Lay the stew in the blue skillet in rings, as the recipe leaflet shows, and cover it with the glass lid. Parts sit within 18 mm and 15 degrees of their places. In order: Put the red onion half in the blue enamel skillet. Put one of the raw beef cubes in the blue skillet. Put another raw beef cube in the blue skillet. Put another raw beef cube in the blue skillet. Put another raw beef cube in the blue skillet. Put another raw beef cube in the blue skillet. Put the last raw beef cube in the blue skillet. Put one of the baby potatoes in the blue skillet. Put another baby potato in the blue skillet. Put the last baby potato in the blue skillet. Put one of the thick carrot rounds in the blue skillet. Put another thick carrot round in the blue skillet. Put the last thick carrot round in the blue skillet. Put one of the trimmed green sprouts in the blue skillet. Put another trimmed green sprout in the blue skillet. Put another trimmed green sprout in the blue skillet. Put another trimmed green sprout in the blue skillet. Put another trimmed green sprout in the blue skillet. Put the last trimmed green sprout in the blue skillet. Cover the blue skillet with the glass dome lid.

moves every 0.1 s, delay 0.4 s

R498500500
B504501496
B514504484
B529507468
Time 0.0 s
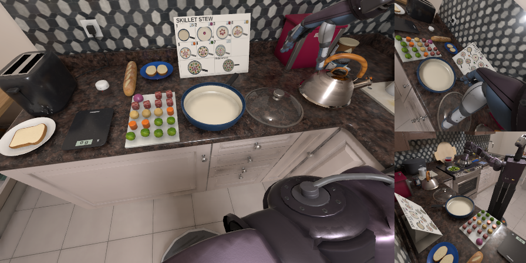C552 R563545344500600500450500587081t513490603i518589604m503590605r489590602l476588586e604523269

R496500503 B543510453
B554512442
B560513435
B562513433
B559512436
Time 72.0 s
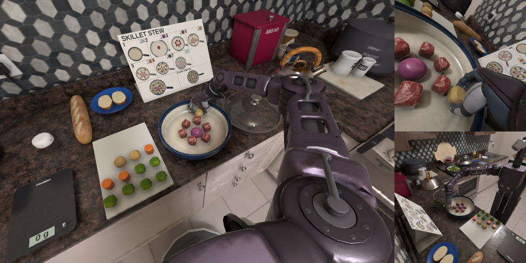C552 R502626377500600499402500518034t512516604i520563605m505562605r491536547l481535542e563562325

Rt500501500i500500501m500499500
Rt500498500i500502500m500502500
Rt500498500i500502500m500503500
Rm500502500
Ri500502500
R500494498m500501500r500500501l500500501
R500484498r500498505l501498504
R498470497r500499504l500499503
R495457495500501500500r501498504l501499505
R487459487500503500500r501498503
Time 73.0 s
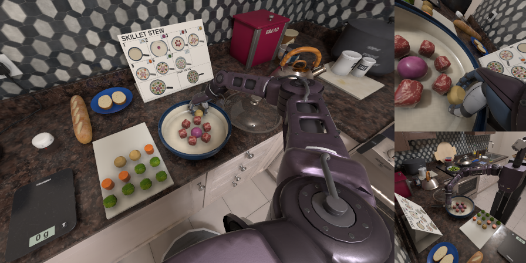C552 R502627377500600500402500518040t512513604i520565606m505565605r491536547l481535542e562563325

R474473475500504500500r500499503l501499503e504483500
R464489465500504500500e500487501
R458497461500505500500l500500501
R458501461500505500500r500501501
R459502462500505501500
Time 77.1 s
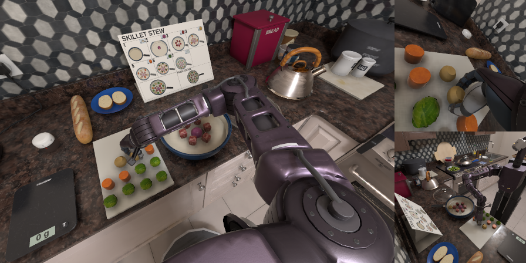C552 R443625322500600500410500543035t513515605i520563605m505562605r492534554l482533549e527564331

R533475522500513500500r500501498e532482501
R542490529500515499500t501509499m500496499l500501498
R545497532500515499500r500501498
R545500532500515500500m500496499
R544503532500515500500r500501498l500501499
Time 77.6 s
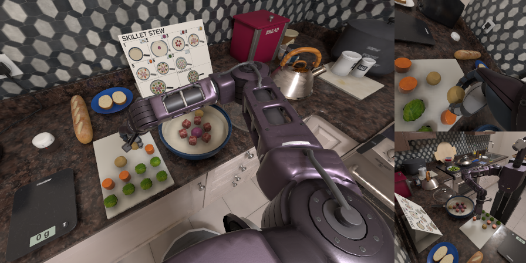C552 R448609326500600500414500552035t513515604i520563605m506562605r492534551l482533546e532556332

R536508525500512500500
R521514514500509499500l500501499e516504495
R508513505500506499500r499501499e503502499
R501507501
hold
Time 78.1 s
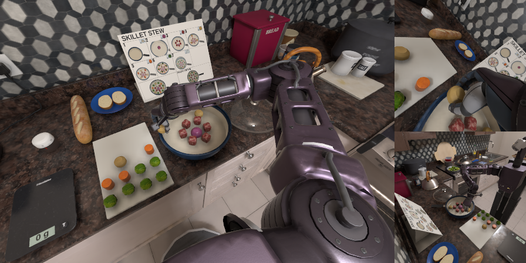C552 R471609343499600500431500573034t513516605i520563605m506562605r492535548l482534544e552554329

hold
hold
R499509499
R499519499
R499527499
R499529499
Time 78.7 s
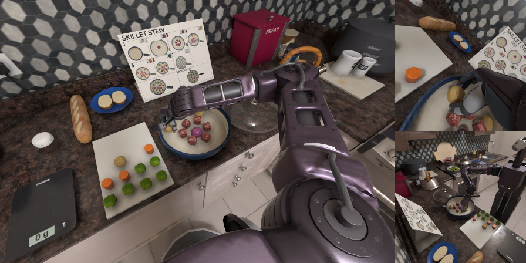C552 R474612345500600499436500577034t513516605i520563605m506562605r491536547l482535543e556555328

R499524499
R500516499
R500507499
hold
hold
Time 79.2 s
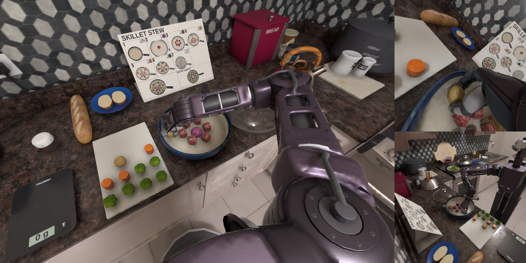C552 R474622345500600499436500577034t513516605i520563605m506562605r491536547l482535543e555560328

Rt501507499i499496500
Rt500502500i500499500m500499500
Rt500499500i500501500m500501500
Rt500497500i500503500m500503500
hold
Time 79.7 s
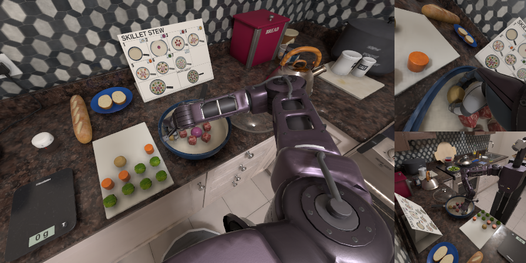C552 R474626345500600500436500577034t513516605i520563605m506562605r491536547l482535543e554563328

hold
R500498499m500501500r500500502l500500502
R500488499r500498505l500498504
R498475498501499500500r500499503l500499503
R494461495501496500500r500499504l501499504e502478502
R487455490500491500500r500499504l501499503
R472468481500486500500
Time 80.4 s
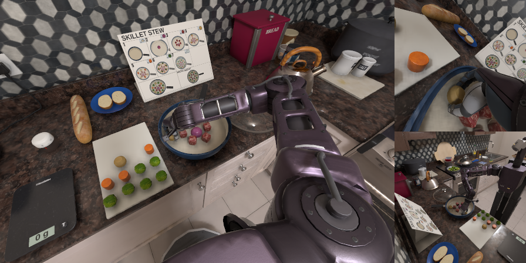C552 R474626345500600500436500577041t513512605i520566605m506565605r491536548l482535544e555563328

R459487472500482500500l500500501
R451499467500480500500l500500501e459500508
R451502466500479500500e456499506
R451503465500479500500
R452503465500479500500
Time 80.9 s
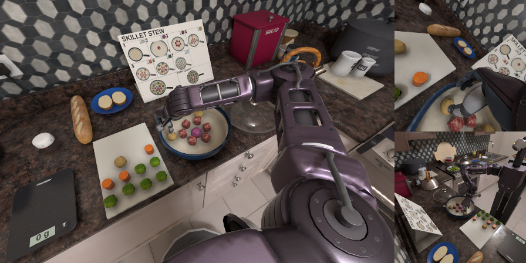C552 R469610342500600500428500569041t513512605i520566605m506566605r491534555l482533549e553555330

R453503466500480500500
R457505470500482500500
R469508478500486501500
R482510487500491501500e484505497
R494507494500495501500e494501499
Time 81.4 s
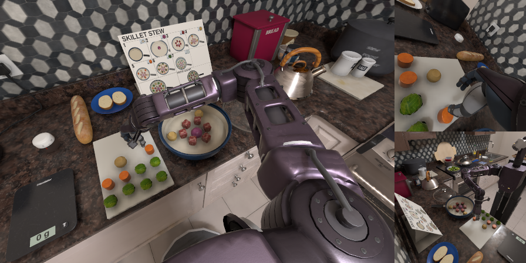C552 R445611325500600500408500539041t513512605i520566605m506566605r491534555l482533550e531555332

hold
R500500499500500500500
hold
hold
R500511498t500497500i500504500m500504500
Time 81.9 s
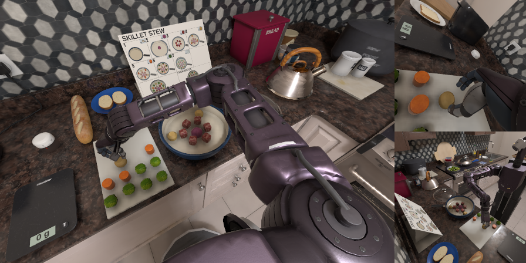C552 R431615316500600500402500518041t513512605i520566605m506566605r491534555l482533550e517557330

R500522498
R500527498
R499521499
R499512499
hold
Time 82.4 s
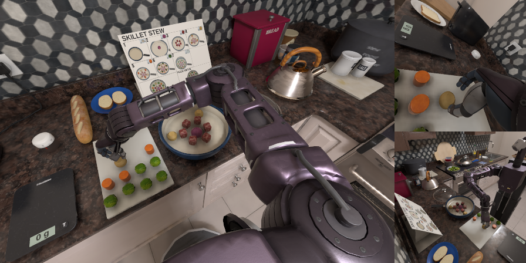C552 R431616316500600500402500518042t513512605i520567605m506567605r491534555l482533550e517558330

hold
hold
R500500499t500506500i500495500m500495500
hold
Ri500495500m500495500
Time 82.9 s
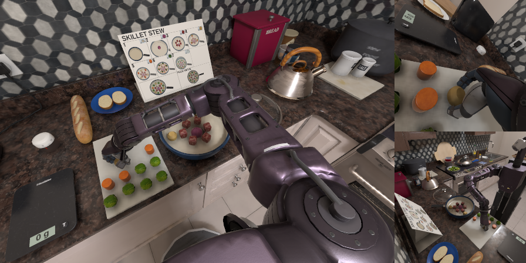C552 R431625315500600500402500518047t513510605i520570605m506569605r491534555l482533550e517564329

Rt500504500i500495500m500495500
Rt500504500i500495500m500495500
Rt499500500i500499500m499500500
Rt500505499i499499499m500499499l500500499
Rt501510498i499497499m500497499r500500498l501500498
R499493498i499496499
R499483498i500495499m500495499r500500498l501500498
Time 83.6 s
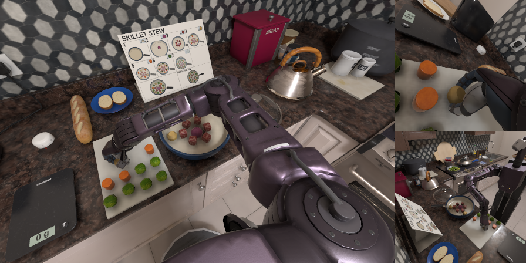C552 R431625316500600500402500518035t513515605i520563606m506562605r491534555l482533550e517564329

R504469500500498500500r500500498l501500498
R511458502500495500500r500500498e514468506
R524460505500492500500i499495500r500500498l500500498
R541475509500491500500
R553490512500490500500t500509499r500500498l500500498
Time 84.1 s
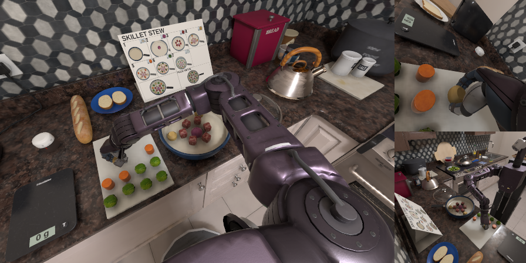C552 R431621315500600500402500518034t513516604i520563605m505563605r491534553l482533548e517562330

R557497513500489500500
R556500512500489499500r500501498l500501498
R556501513500489499500
R556500513500489499500
R556500513499489500500r500501499l500501499e553499482
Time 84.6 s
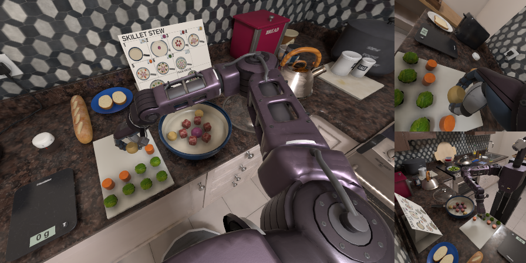C552 R449608320499600500400499503034t513516604i520563605m506562605r492533550l482533545e534551332

R556500513499489500500e549501479
R556500514500490499500e545502477
R557501514500490499500e542503475
R557500514500489499500r500501499e538502474
R556502513500489499500e531502476
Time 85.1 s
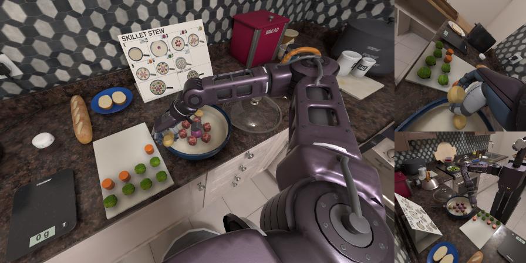C552 R478608327499600500401499484034t513516605i520563605m506562605r492535548l482534543e562550326

R555504513500489499500
R545508511500491499500
R527514506500493499500
R511514503500496499500
R503508501
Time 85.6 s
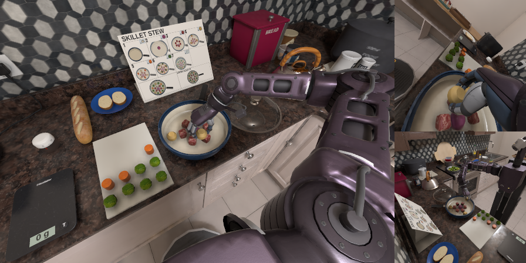C552 R506608335499600500406500466034t513516605i520563605m506562605r492536547l482535543e582551314

hold
hold
hold
R499509499
R498519499
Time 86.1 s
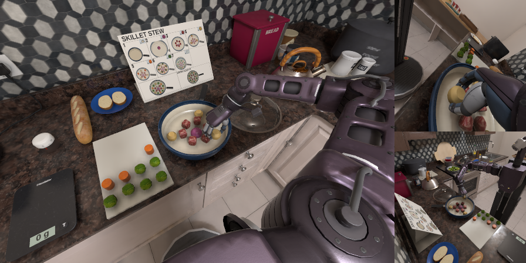C552 R517613337500600500409500458034t513516605i520563605m506562605r492536547l482535543e587553310

R498527499
R499529499
R500524499
R500516499
R499507499
hold
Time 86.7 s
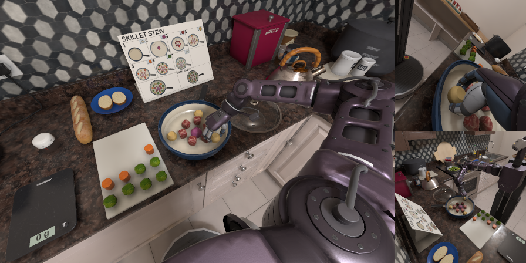C552 R517620337500600500409500458034t513516605i520563605m506562605r492536547l482535543e585554311

hold
hold
hold
hold
hold
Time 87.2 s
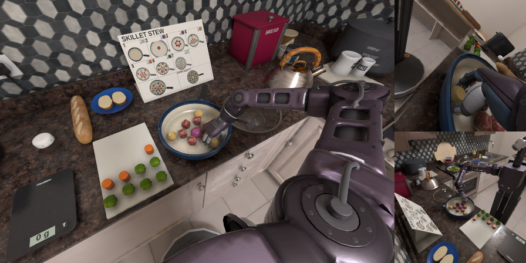C552 R517627337500600500409500459034t513516605i520563605m506562605r492536547l482535543e584557312

hold
Rt501505500i500498500m500498500
Rt499500500i500499500m500499500
Rt500498500i500502500m500502500
R499500500t500497500i500503500m500503500
Ri500503500m500503500
Rr500499501l500500501
Rr500498503l501498502
Rr500498505l500499504
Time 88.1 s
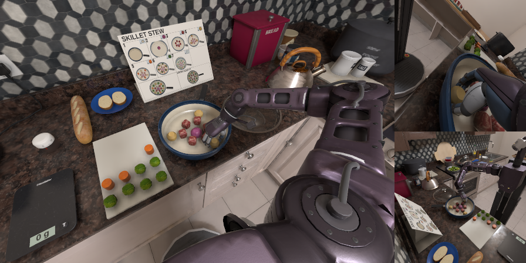C552 R517627337500600500409500459037t512514605i520563606m506563605r492536547l482535543e584557312

R499493499l500499503
R499483499
R496469499r500500502l500500503
R492456498
R478459496r500500502e495489506
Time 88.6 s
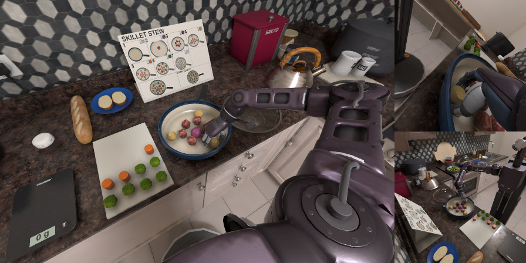C552 R516627337500600500409500459041t512512605i520566606m506566605r492534551l482533546e584557312

R460476494r500500502l501500501e481492517
R446493493l501500501e468497526
R441501492e463499527
R441502492
R442502491
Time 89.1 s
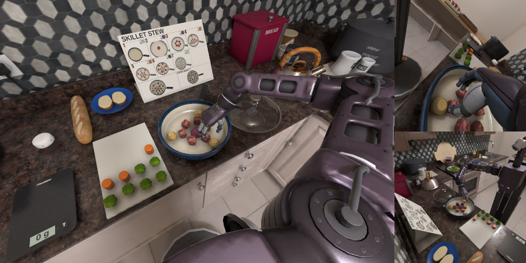C552 R510611337500600500409500459041t512512605i520566606m506566605r492534554l482533549e584553312

R442503490
R442503491e451501518
R443503492e449499515
R446503492
R457505493
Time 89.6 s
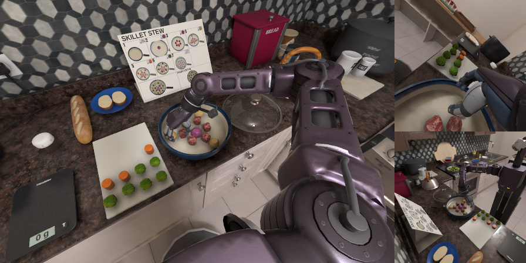C552 R481611333501600500409501458041t512512605i520566606m506566605r492534555l482533550e565552325

R473509495
R487509497
hold
hold
hold
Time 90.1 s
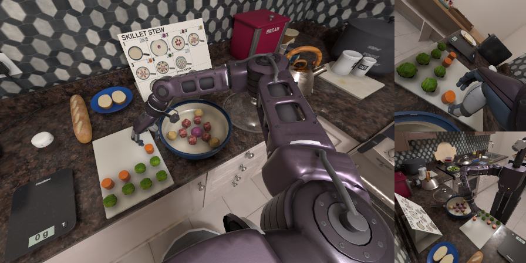C552 R456612329501600500409501458041t512512605i520566606m506566605r492534555l482533550e541551332

hold
R500511498t500501500i500499500
R501522498
R501526498
R500521499
R499512499
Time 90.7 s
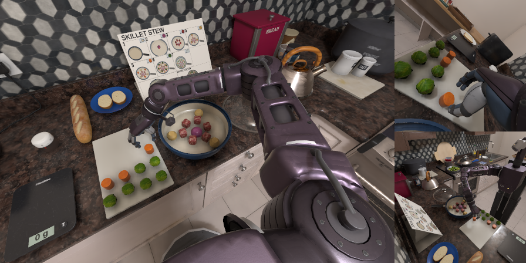C552 R454614329500600500409500459041t512512605i520566606m506566605r492534555l482533550e537553332

hold
hold
hold
hold
Rt500506500i500494500m500495500
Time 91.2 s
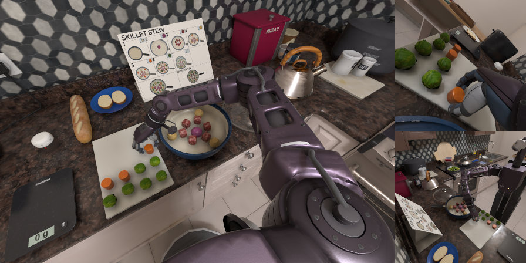C552 R454624329500600500409500459040t513513605i520565606m506566605r492534555l482533550e536559331

hold
Ri500494500m500495500
Rt500506500i500494500m500495500
Ri500494500m500495500
Rt500500499i500499500m500495500
Rt500505499i499496499m500499500
Rt501511498i499494499m500498499r500500499l500500499
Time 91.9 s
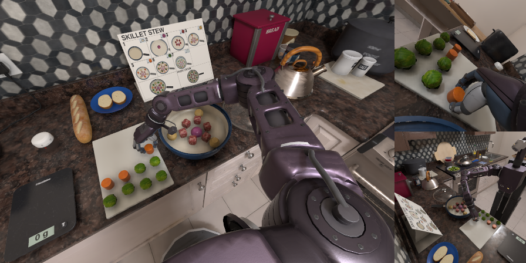C552 R454624329500600500409500459030t513518605i520560606m506561605r492534555l482533550e536559332

R500498499t501514497i499493498m500497498r500500497l500500498
R500490499e502493500
R500479499t501511497r500500498l501500498e503486501
R502465503t502511498m499496499r500500498l501500498e508479501
R506458509r500500498e510478501
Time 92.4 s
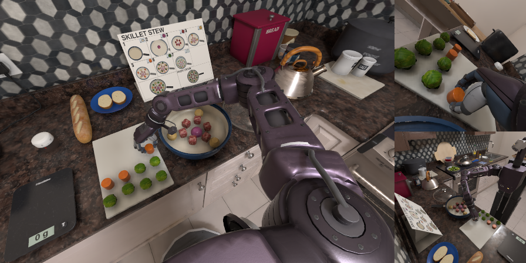C552 R454624329500600500409500459027t512519605i520557606m506558606r492534555l482533550e536559332

R515465523
R523481535r500500498l500500498
R528492544
R528498545
R528500546r500501498l500501499e504503499
